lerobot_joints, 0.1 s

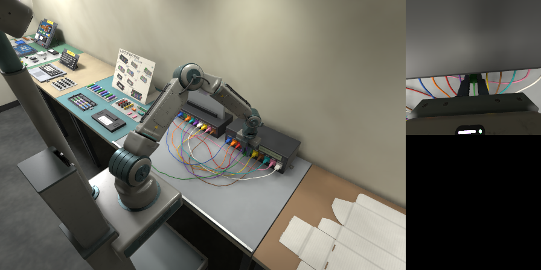R joints -5 53 -36 94 39 47 -46, 584 -178 58, -1 0 -100, -3 -100 0, 16. Torso joints 543. Base. Camera -180 -532 890, 58 49 -66, 64 -77 -1
{"j1.pos": -5.4, "j2.pos": 52.6, "j3.pos": -35.7, "j4.pos": 93.6, "j5.pos": 38.9, "j6.pos": 47.4, "j7.pos": -45.6, "grip.pos": 14, "t1.pos": 542.8, "forward.pos": 0.0, "left.pos": 0.0, "turn_left.pos": 0.0}

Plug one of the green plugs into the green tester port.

{"j1.pos": -5.1, "j2.pos": 53.6, "j3.pos": -35.1, "j4.pos": 92.4, "j5.pos": 39.0, "j6.pos": 46.9, "j7.pos": -45.9, "grip.pos": 0, "t1.pos": 542.8, "forward.pos": 0.2, "left.pos": 0.0, "turn_left.pos": 0.0}
